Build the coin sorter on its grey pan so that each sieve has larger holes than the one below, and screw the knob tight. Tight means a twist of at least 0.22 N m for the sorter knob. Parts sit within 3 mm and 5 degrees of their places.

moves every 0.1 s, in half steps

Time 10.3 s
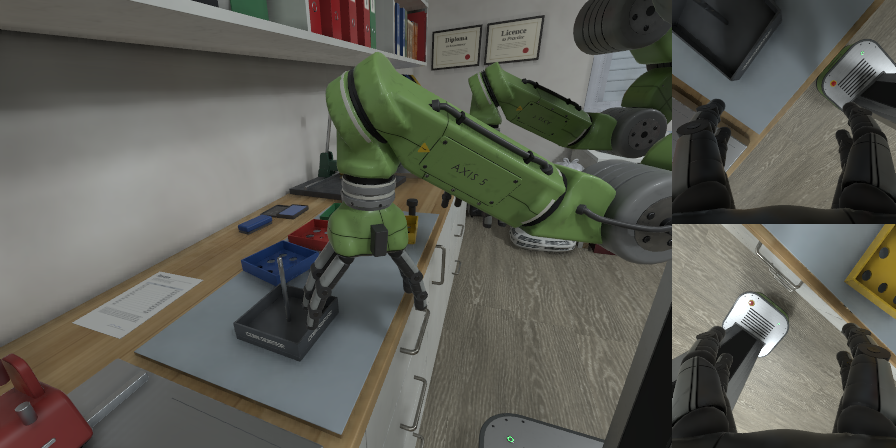C522 R571566420491599495473502596126t518426647i518574647m482574647r482426647e649530425 L505566343494599509597504522126t518574647i518426647m482426647r482574647e579535335

R502500500 L502498500
B500503497
B498512491
B497524481
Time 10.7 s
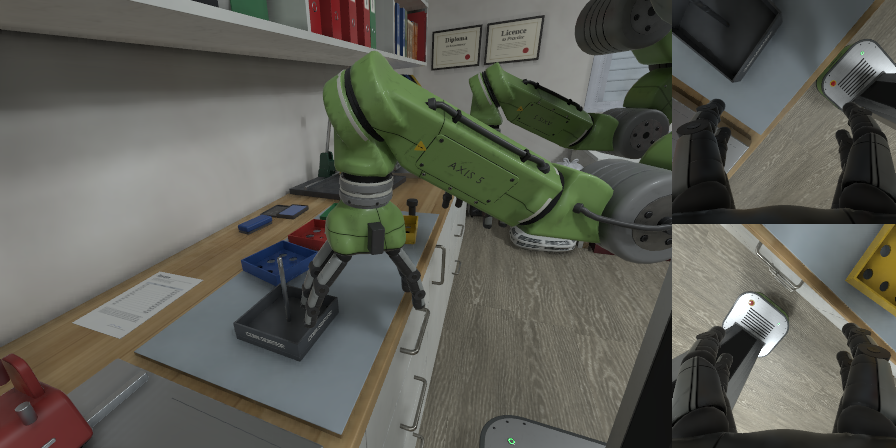C522 R572566420491599494475503597126t518426647i518574647m482574647r482426647e649530423 L504565343494599509598504521126t518574647i518426647m482426647r482574647e578535334

B495535472
B494545465
B493552459
B494557454
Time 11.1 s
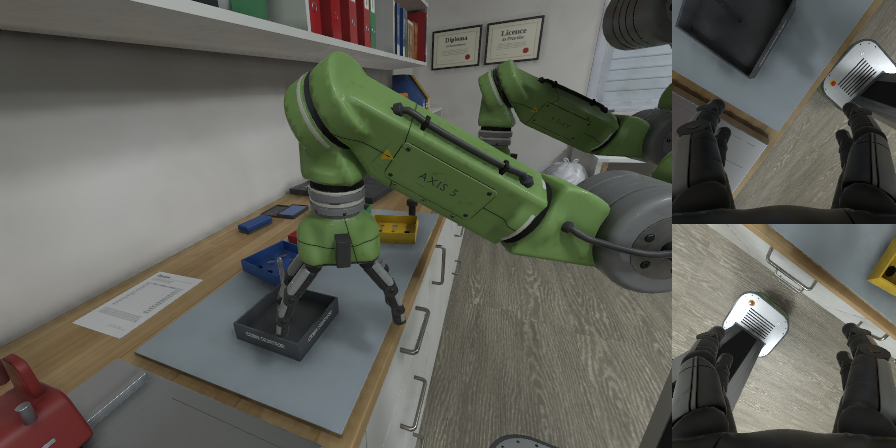C522 R571566406490599496485502599126t518426647i518574647m482574647r482426647e649529404 L495566337495599510599504510126t518574647i518426647m482426647r482574647e569535323

B494560452
B494560453
B494556455
B494551459
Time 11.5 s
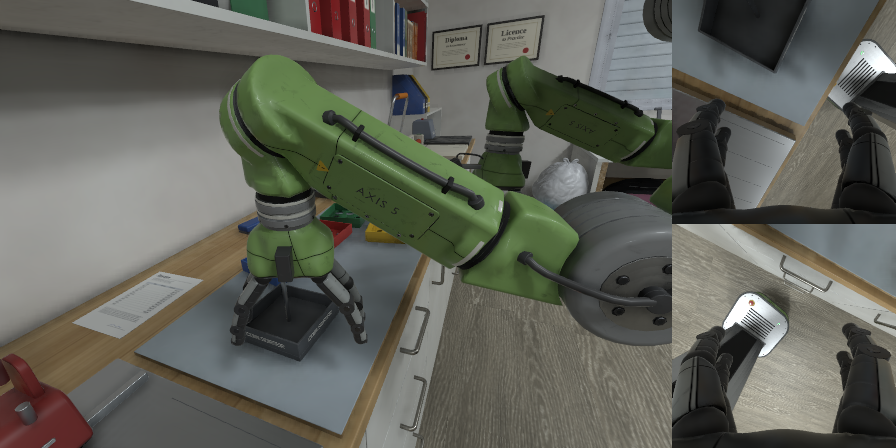C522 R567566391490599498499502600126t518426647i518574647m482574647r482426647e644530378 L483566333497599511600504496126t518574647i518426647m482426647r482574647e554535308

B494543465
B495534473
L505498505 B497523482
B499511492
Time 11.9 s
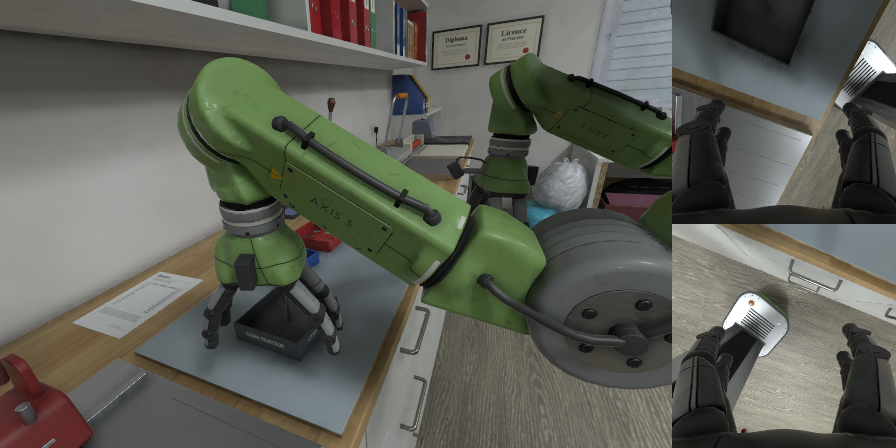C522 R564566383490599499506502600126t518426647i518574647m482574647r482426647e640530362 L476566331497599511599504489126t518574647i518426647m482426647r482574647e545535301

hold
hold
hold
hold
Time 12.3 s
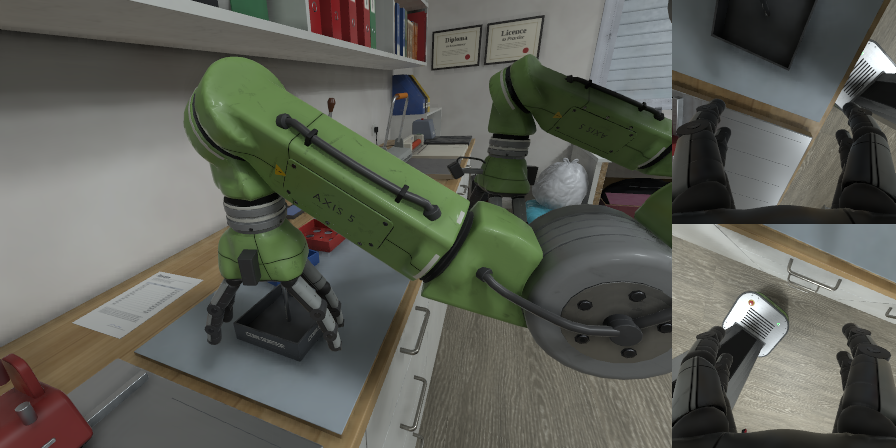C522 R565566384490599498506503600126t518426647i518574647m482574647r482426647e640530362 L477566333497599511599504489126t518574647i518426647m482426647r482574647e544535301

hold
hold
hold
hold
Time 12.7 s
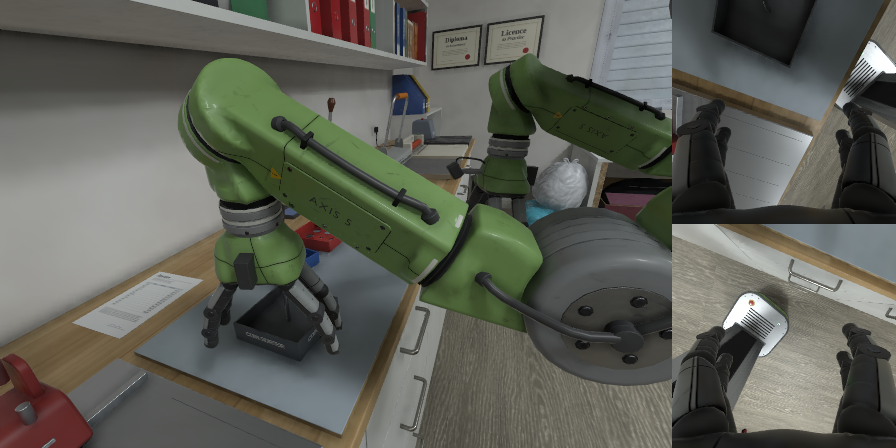C522 R564566383490599498506502600126t518426647i518574647m482574647r482426647e640530362 L477566332497599511599504489126t518574647i518426647m482426647r482574647e544535301

hold
Rt500499499i500501499m500501499r500499499
Rt500493496i500508496m500508496r500492496
Rt500483490i500518491m500518491r500482491
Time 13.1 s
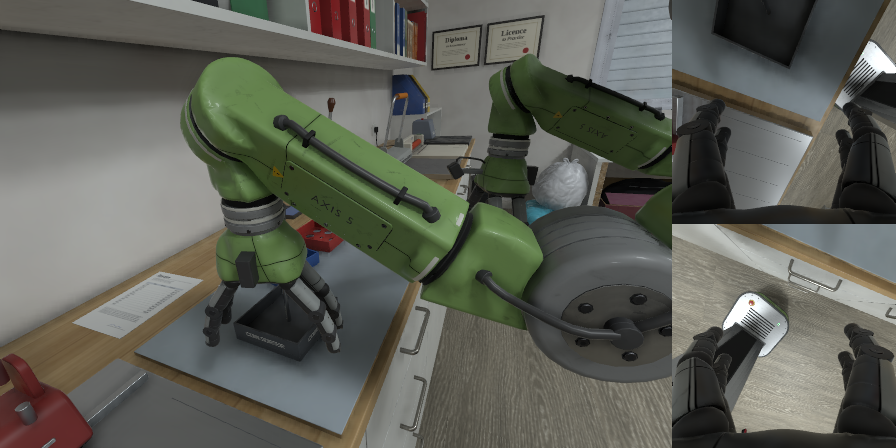C522 R565566384490599498506503600126t518422644i518577645m482577645r482423645e640530362 L477566332497599511599504489126t518574647i518426647m482426647r482574647e544535301

Rt500477484i500524485m500524485r500476485
Rt500479484i500521485m500521485r500479485
Rt500488489
hold
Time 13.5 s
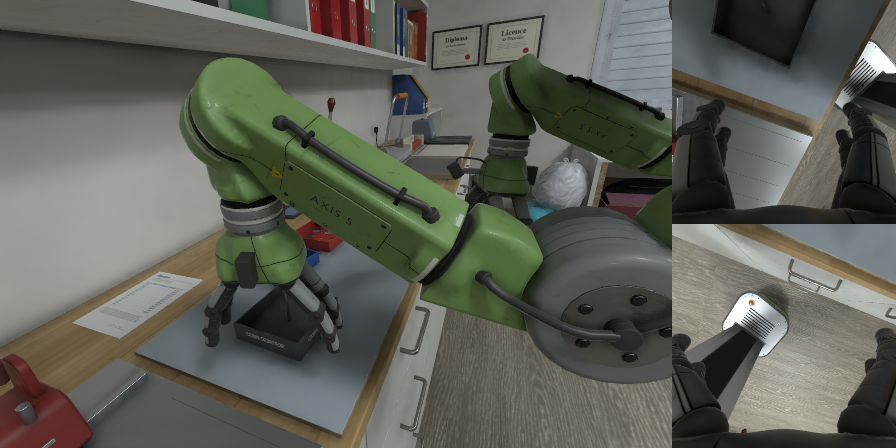C522 R565566384490599498506503600126t518399627i518600630m482600630r482400630e640530362 L477566332497599511599504489126t518574647i518426647m482426647r482574647e544535300

Rt500499499i500503498m500503498r500497498
hold
R495500505500500502500t500504504i500494504m500494504r500506504 L500496500500506502500
R483500521501502506500t500510508i500488507m500488507r500512507e482520502 L497488505501522506500e502486500
R467498541505504513500t500503502i500495504m500495504r500505504e468534506 L490478511500540510500e502474500
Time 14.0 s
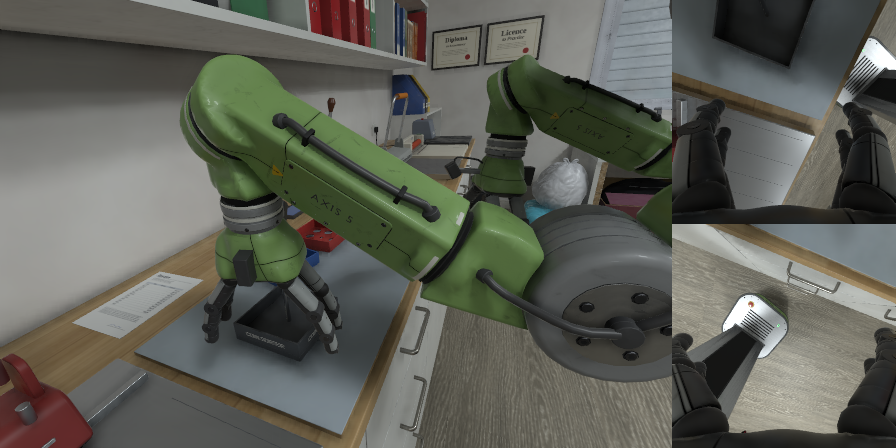C522 R563566385488599499507502600126t518403631i518596633m482596633r482404633e638531362 L476565332496599512598506482126t518574647i518426647m482426647r482574647e544534300

R450498562507508519500t500503502i500500499m500500499r500500499e457538511 L486468518500558516500
R439500577508510523500t500504504i500497502m500497502r500503502 L484460520500570518500
R439500585509510527500t500508505i500490506m500490506r500510506 L483458521499576521500
R444500590509508529500t500501501i500499500m500499500r500501500e480518509 L481456521498576523500e487488507
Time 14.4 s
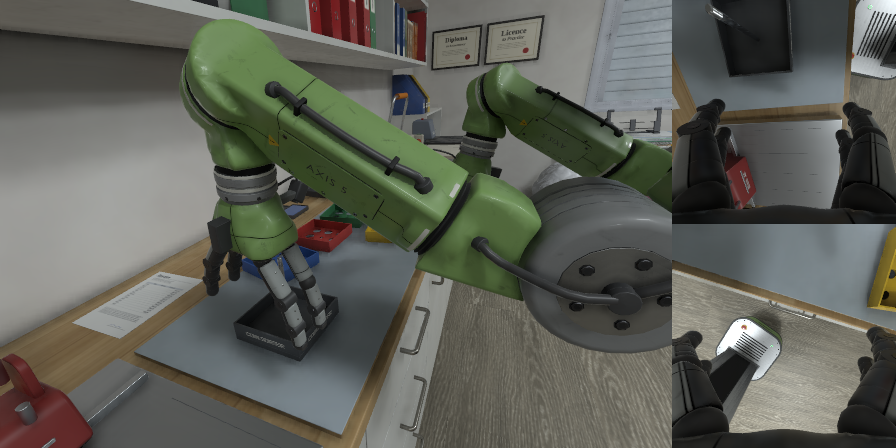C522 R550566401473596504513499599126t518409636i518592635m482592635r482408635e628538365 L472557336490598515577517439126t518574647i518426647m482426647r482574647e543529301

R451500595509508529500t500503502i500497501m500497501r500503501e491500504 L483458521498576523500e484496508
R459500599509510529500t500499500i500501499m500501499r500499499e495496503 L484458520496576524500e484496508
R466500603507510529500e495500505 L484458520494576524500e482496511
R473500606507510529500 L483458521492574527500e484492510
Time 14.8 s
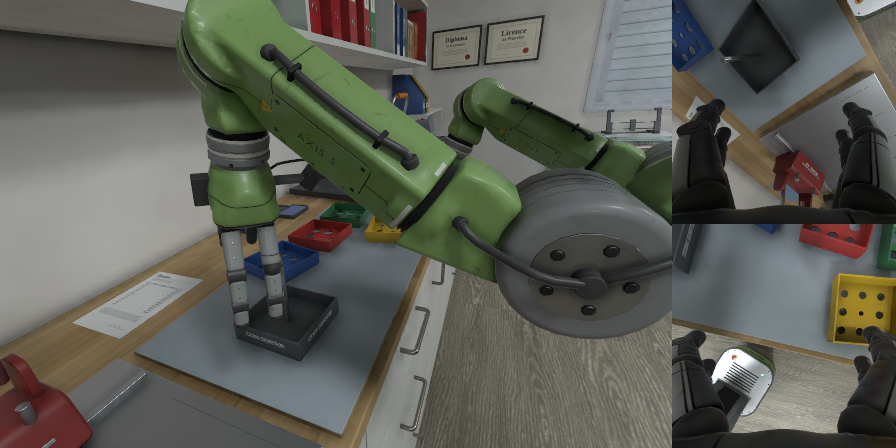C522 R540566421455589510519498598126t518410636i518590636m482590636r482410636e624537369 L468549341482597519529524407126t518574647i518426647m482426647r482574647e540528303

R482502608507510529500e487510516 L483460521490574527500e484492510
R490502610507508529500e496506509 L483460521488574528500e484492510
R499502610507508527500e497500511 L483460521488574528500e482494511
R502502600506508525500 L483466521486572528500e484496510
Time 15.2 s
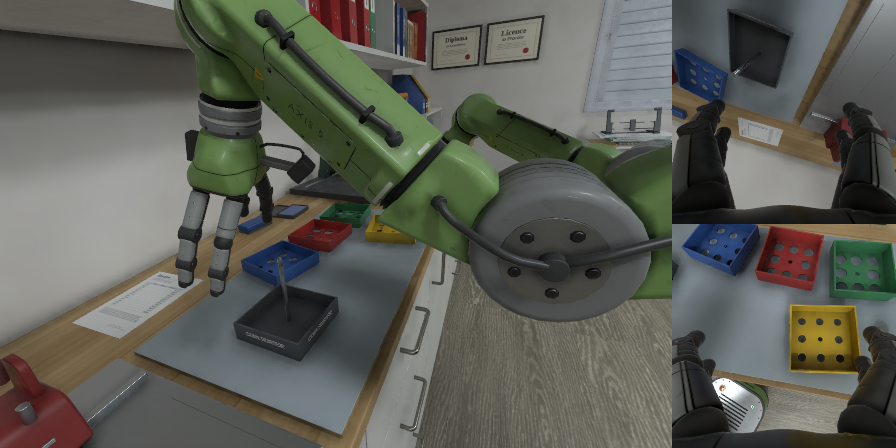C522 R536567444439578516525499597126t518409636i518590636m482590636r482410636e620537375 L464540346475594523473516405126t518574647i518426647m482426647r482574647e536526305

R503500580505506519500e493506520 L483470521485572531500e486496512
R505500554503504514500e497498513 L481472521483572531500e484500512
R504500526 L481474523483570531500
R501500506502502501500 L481478521481570532500
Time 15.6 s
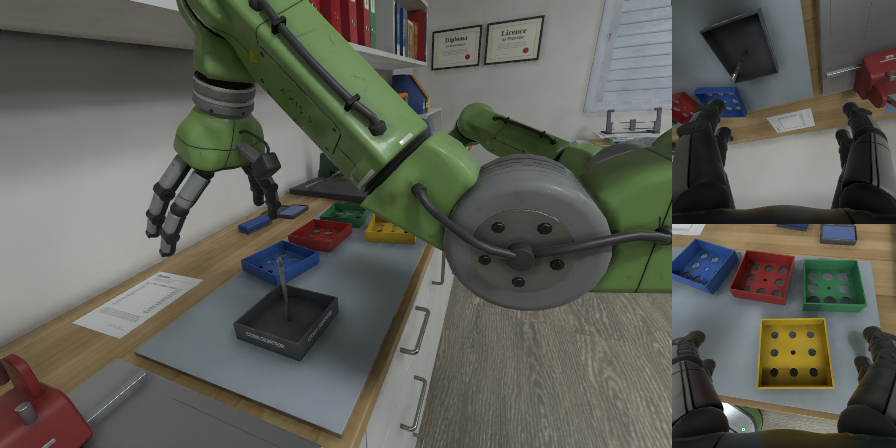C522 R537567457432571519528501596126t518409636i518590636m482590636r482410636e618537380 L459535351468591527427494432126t518574647i518426647m482426647r482574647e533526308

Re495554505 L481482521480570534500
L481486521478568534500
Re500498500 L481488523478566534500e492506510
L480490526476566535500
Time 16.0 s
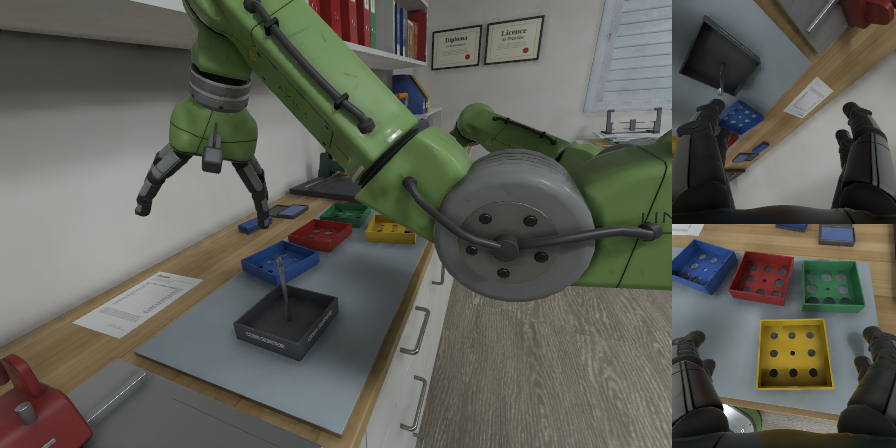C522 R536567457432571520528500596126t518409636i518590636m482590636r482410636e618537380 L454532356461587530408466478126t518574647i518426647m482426647r482574647e532525309

L480496526474566535500
L479498524474566535500
L479502524474564537500
L477504524472564538500
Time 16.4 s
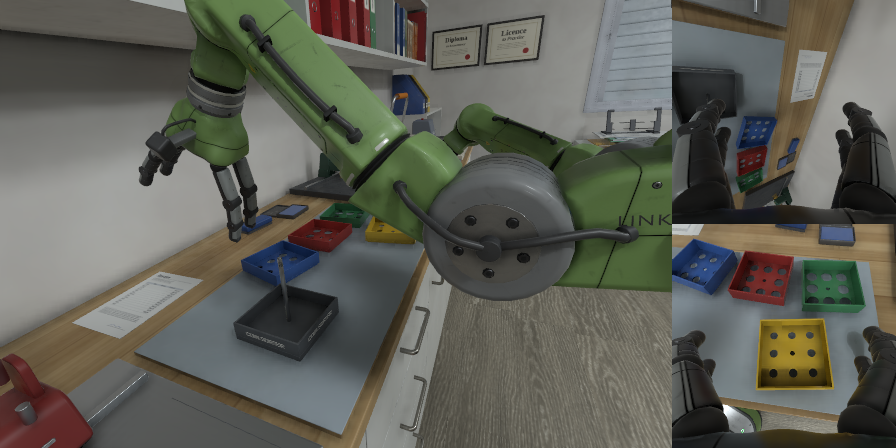C522 R536567457432571520528500596126t518409636i518590636m482590636r482410636e618537380 L449531362455583534422445530126t518574647i518426647m482426647r482574647e531526311

L478508526470562538500
L478512526469562541500
L478516526467560541500
L478518526465558542500
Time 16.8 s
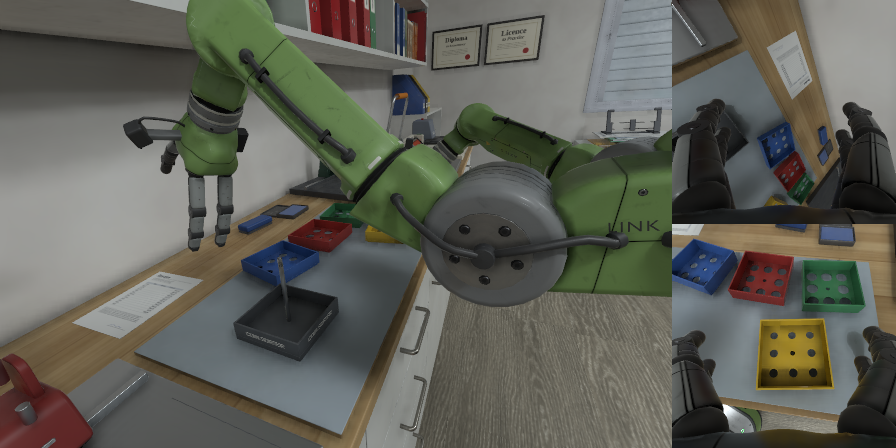C522 R536567457432571520528500596126t518409636i518590636m482590636r482410636e618537380 L443534368448577537462441571126t518574647i518426647m482426647r482574647e531528312

L476520527465558542500
L476524527465558542500
L476528527463556542500
L476530527461554543500
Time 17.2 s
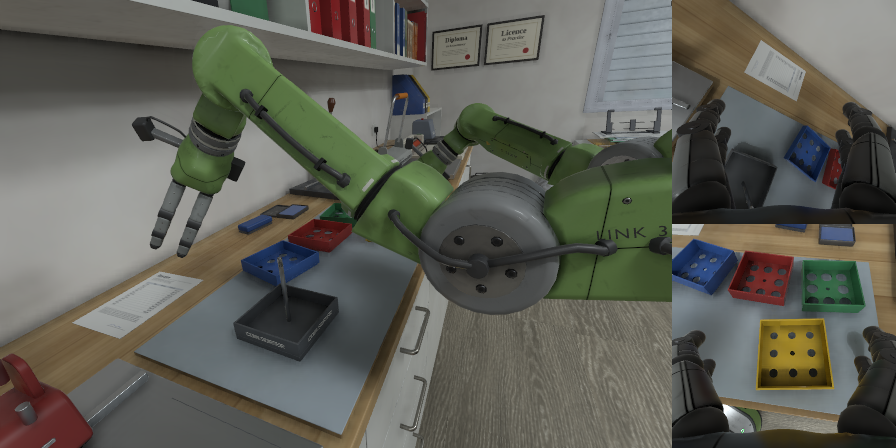C522 R536567457432571520528500596126t518409636i518590636m482590636r482410636e618537380 L438539374442571540513460591126t518574647i518426647m482426647r482574647e531531313

L476530527461552543500
L478528526465548540500
L483522521469540534500
L489514513479526524500
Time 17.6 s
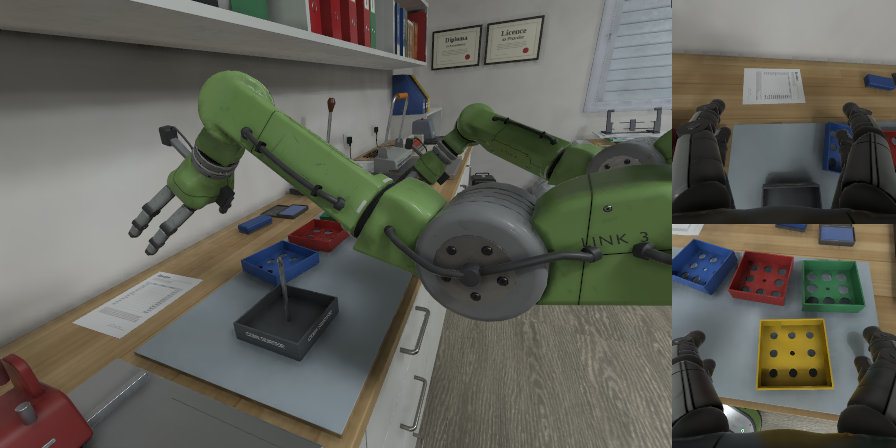C522 R536567457433571520528500596126t518409636i518590636m482590636r482410636e618537380 L432544380438566542551493586126t518574647i518426647m482426647r482574647e530533314

L495508503491512513500
hold
hold
hold
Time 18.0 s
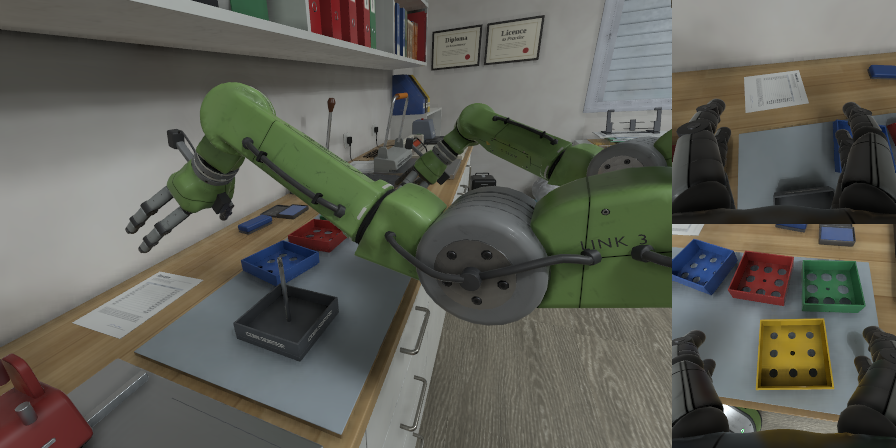C522 R536567457432571520528500596126t518409636i518590636m482590636r482410636e618537380 L431546381436564543556500583126t518574647i518426647m482426647r482574647e531534314

hold
hold
R501498498 L503498497
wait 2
R503498497
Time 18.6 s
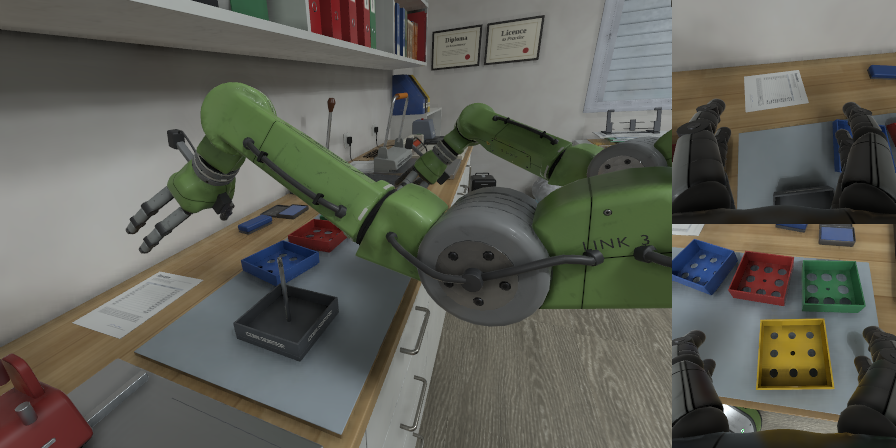C522 R536567457432571520528500596126t518409636i518590636m482590636r482410636e618537379 L432546380436564543556500583126t518574647i518426647m482426647r482574647e531534313

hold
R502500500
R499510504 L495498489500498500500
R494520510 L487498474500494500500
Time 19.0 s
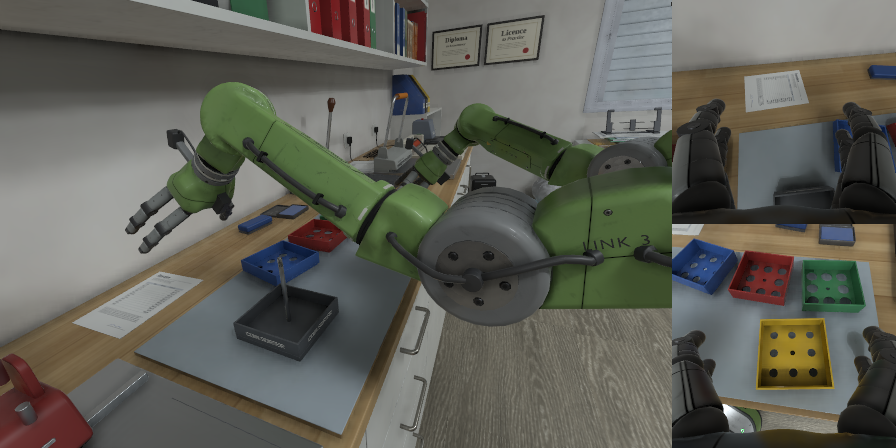C522 R536568457433571520528500596126t518409636i518590636m482590636r482410636e618537380 L431546380436564543555500583126t518574647i518426647m482426647r482574647e531534313

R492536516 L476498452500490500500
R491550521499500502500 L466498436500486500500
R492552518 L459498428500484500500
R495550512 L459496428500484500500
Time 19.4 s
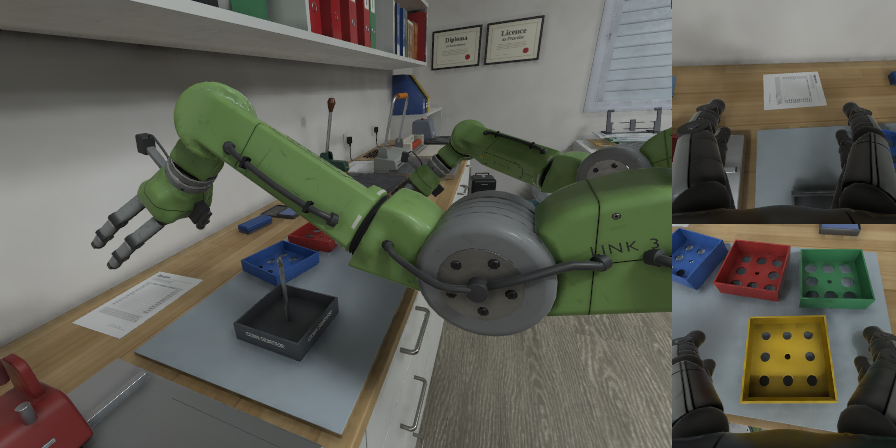C522 R534577461432571519528501596126t518409636i518590636m482590636r482410636e617539383 L424545368433564537548500588126t518574647i518426647m482426647r482574647e529534311

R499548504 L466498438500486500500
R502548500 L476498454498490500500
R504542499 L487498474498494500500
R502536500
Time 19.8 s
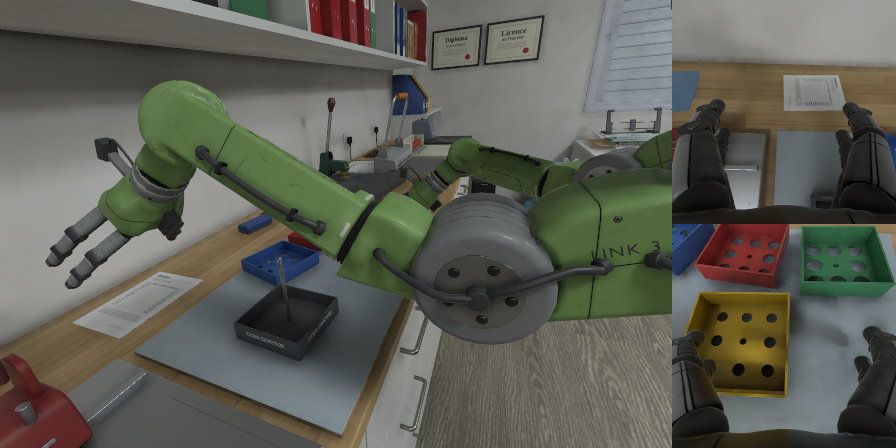C522 R534587462432571519528501596126t518409636i518590636m482590636r482410636e616542383 L418545358430565531541500591126t518574647i518426647m482426647r482574647e527534309

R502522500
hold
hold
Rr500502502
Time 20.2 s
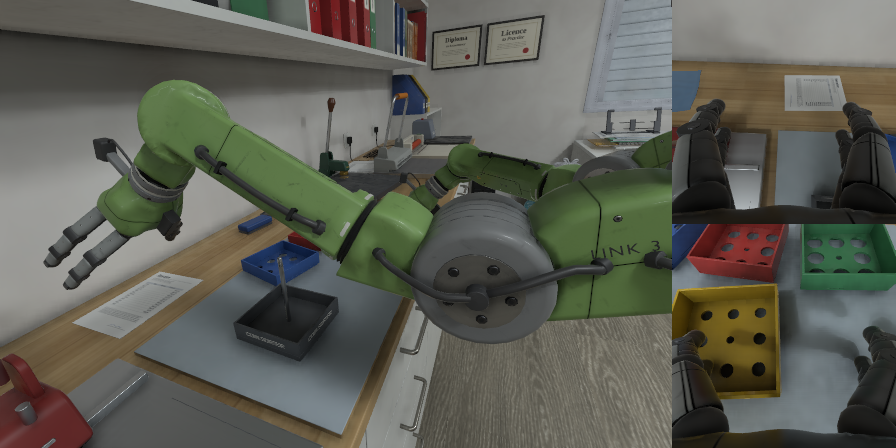C522 R534590462432571519528501596126t518409636i518590636m482590636r482408635e616543384 L418545358430565531541500591126t518574647i518426647m482426647r482574647e527534309

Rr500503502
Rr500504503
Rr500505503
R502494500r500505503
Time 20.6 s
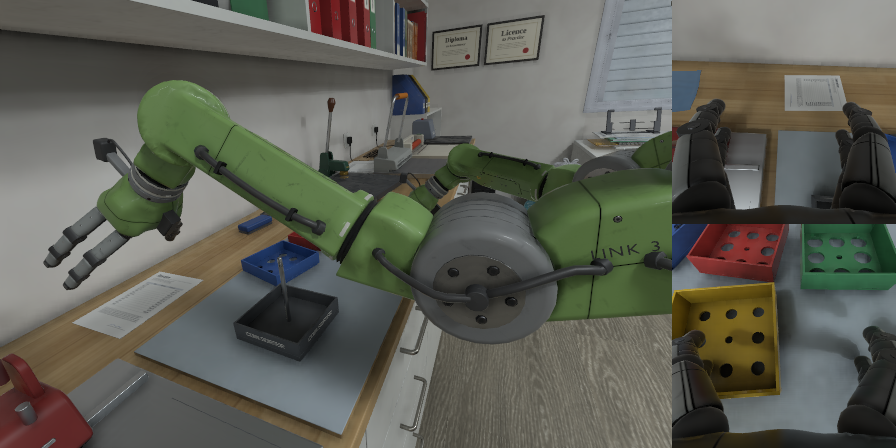C522 R534590462432571519529501596126t518409636i518590636m482590636r482407635e616543384 L418545358430565531541500591126t518574647i518426647m482426647r482574647e527534309

R502476500r500506503
R501452496r500505503
R496426484r500500501
R487424466502498500500r500498499
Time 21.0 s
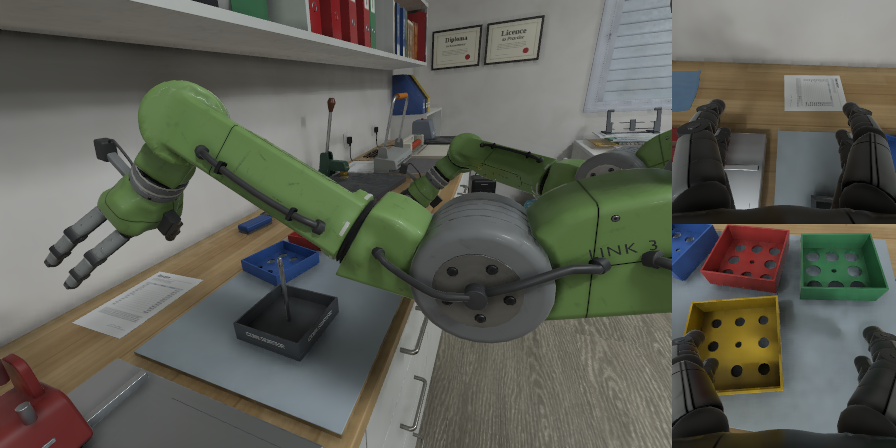C522 R533581461432570520529501596126t518409636i518590636m482590636r482413638e617541382 L418545358430565531541500591126t518574647i518426647m482426647r482574647e527534309

R476448438502494500500
R471476425502492500500
R473492435500494500500r500499499
R481498455500496500500
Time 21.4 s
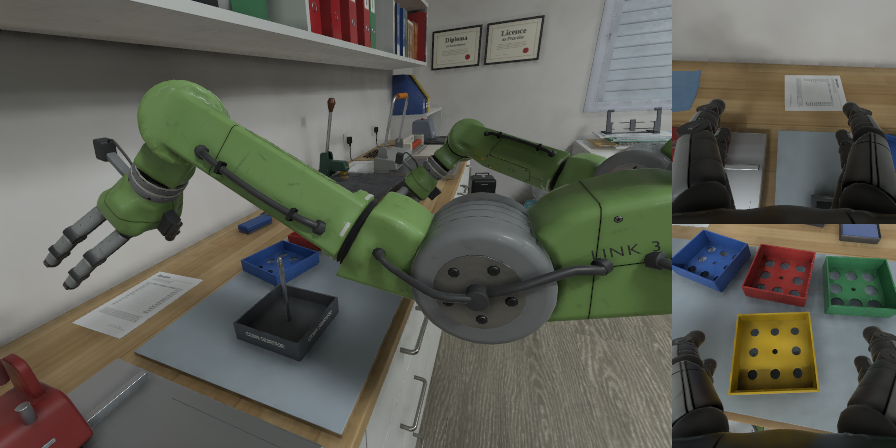C522 R528574448432571518525499597126t518409636i518590636m482590636r482411636e619539376 L418545357430565531541500591126t518574647i518426647m482426647r482574647e527534309

hold
R500500494
R502498500
hold
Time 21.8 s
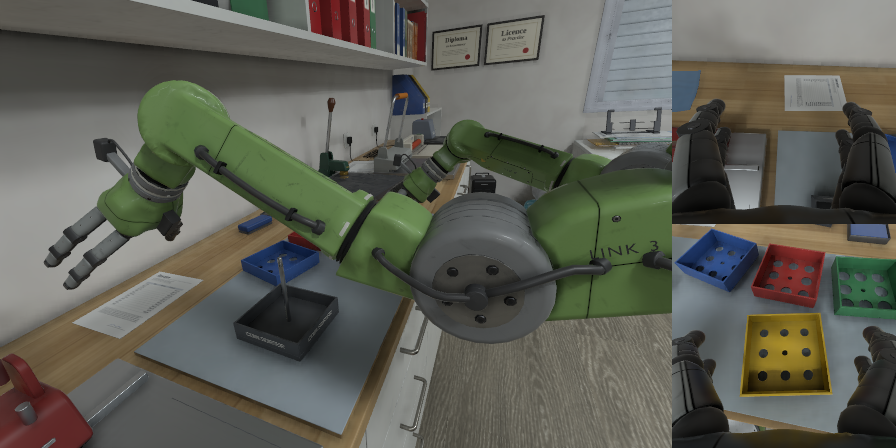C522 R527574445431571518524499597126t518409636i518590636m482590636r482410636e619539375 L418545358430565531541500591126t518574647i518426647m482426647r482574647e527534309

hold
R496512501 L501498498502500501500
R492526502500498500500
R490538502
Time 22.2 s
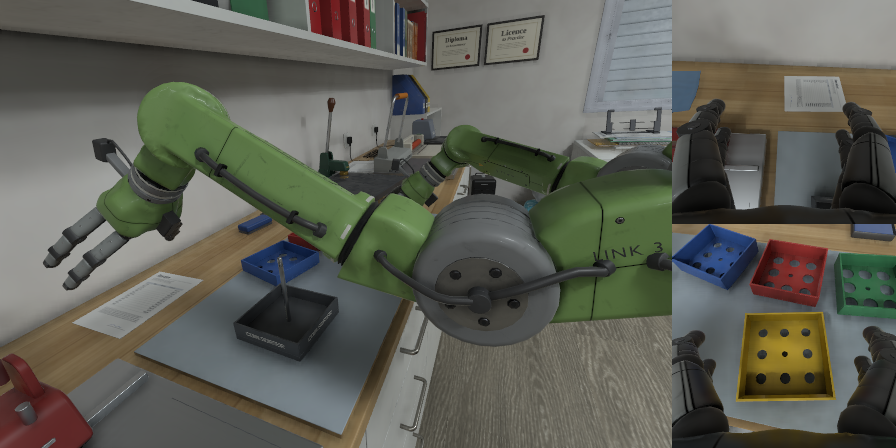C522 R525578445431571517523499597126t518409636i518590636m482590636r482410636e619540376 L418545357430564532541500591126t518574647i518426647m482426647r482574647e528534309

R488542503
R494544501498500500500
R500540500
R502536500 L504498499
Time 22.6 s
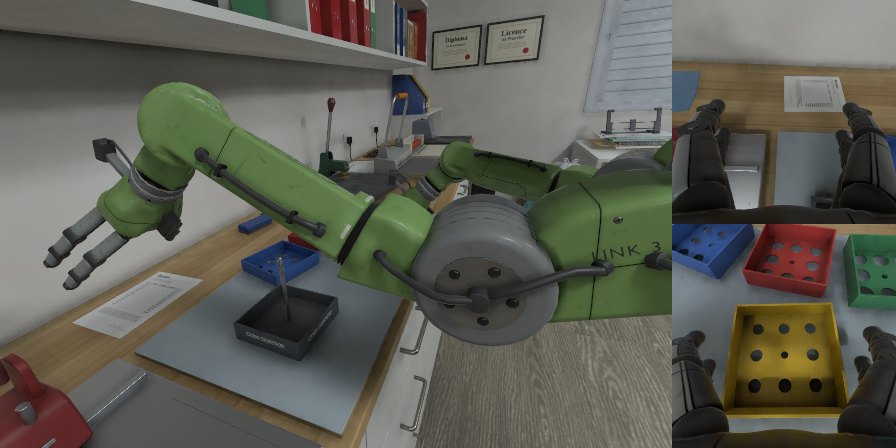C522 R524587446431571516523500597126t518409636i518590636m482590636r482410636e617542377 L418545358430564532541500591126t518574647i518426647m482426647r482574647e528534309

R502530500
R501516498
hold
hold
hold
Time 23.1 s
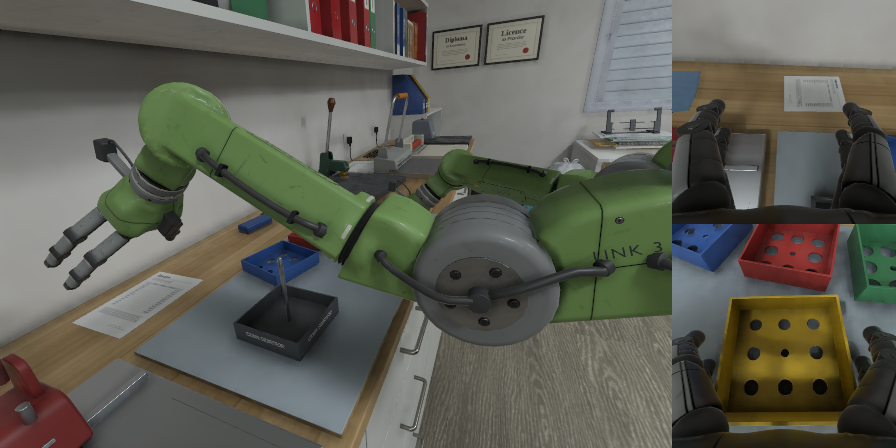C522 R524590446431571516523500597126t518409636i518590636m482590636r482410636e617543377 L418545358430564532541500591126t518574647i518426647m482426647r482574647e528534309

Rt500507505i500495504m500495504r500505504
Rt500512508i500489507m500489507r500510507
Rt500513508i500488508m500488508r500511508
R502500500t500511506i500488507m500502498r500499499
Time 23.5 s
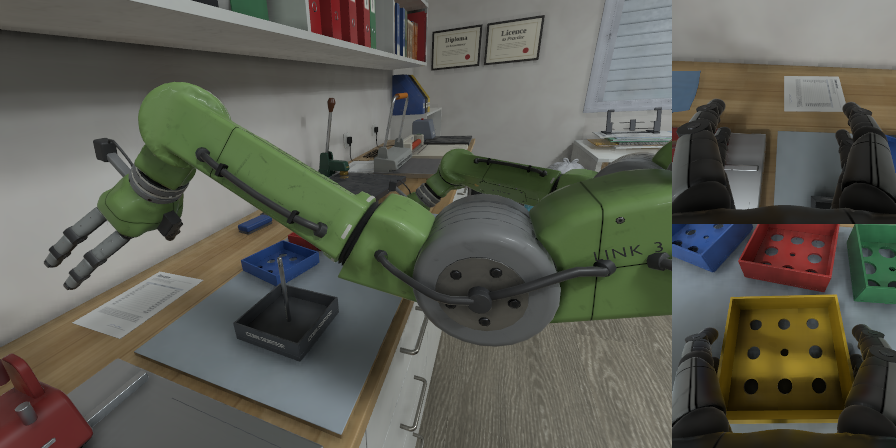C522 R524590446431571516523500597126t518421644i518580643m482586640r482413640e617543377 L418545358430564532541500591126t518574647i518426647m482426647r482574647e528534309

Rt500509504i500490505m500503498
Rt500506502i500489503
Rt500505501i500490502
Rt500499499i500492503m500493504r500507504
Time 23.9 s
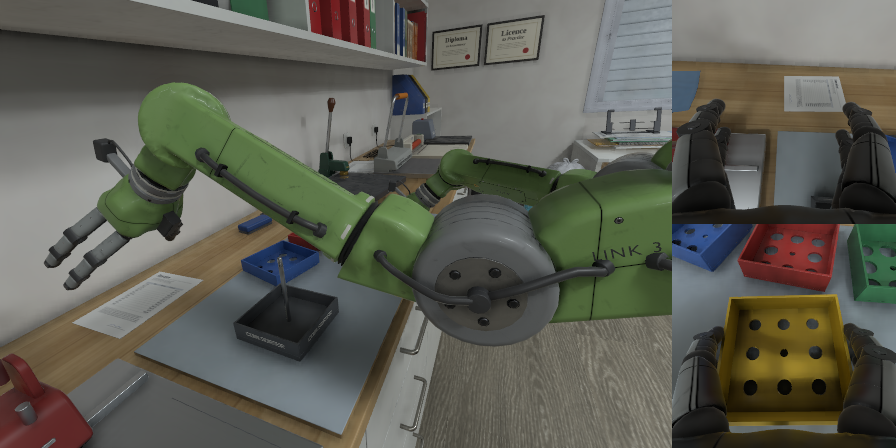C522 R524590446431571516523500597126t518427646i518572646m482589637r482412637e617543377 L418545358430564532541500591126t518574647i518426647m482426647r482574647e528534309

Rt500509502i500475506m500476509r500525510
Rt500522505i500456506m500460512r500541512
R501490498t500528505i500449503m500460509r500544510
R501472496t500528505m500468508r500539509
